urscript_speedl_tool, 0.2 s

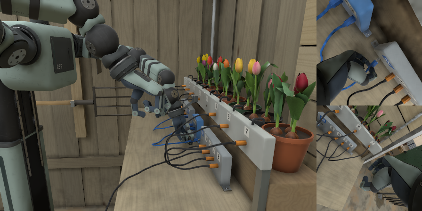R -19 161 487, 1 100 1, 99 -1 -10, 13, tips 14 22 90, 14 57 92, 6 37 62, -8 33 55. L 128 353 767, 39 51 -77, -1 -83 -56, 0, tips 17 -30 89, 15 -49 90, 5 -38 52, -8 -37 46. Base. Camera 1198, 0 26 97, 100 1 0

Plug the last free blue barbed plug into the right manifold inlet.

speedl(in_tool([-0.001, -0.004, -0.002, 0.00, 0.00, 0.00]), a=5) # right
rq_move(213) # right
set_thumb([0.000, 0.000, 0.000]) # right
set_index([0.000, 0.000, 0.000]) # right
set_middle([0.000, 0.000, 0.000]) # right
set_ring([0.000, 0.000, 0.000]) # right
speedl(in_tool([-0.080, -0.002, -0.021, 0.00, 0.00, 0.00]), a=5) # left
rq_move(255) # left
set_thumb([-0.005, 0.027, 0.024]) # left
set_index([-0.008, -0.016, 0.020]) # left
set_middle([0.000, 0.000, 0.000]) # left
set_ring([0.000, 0.000, 0.000]) # left
set_base([0.002, 0.000, 0.00])
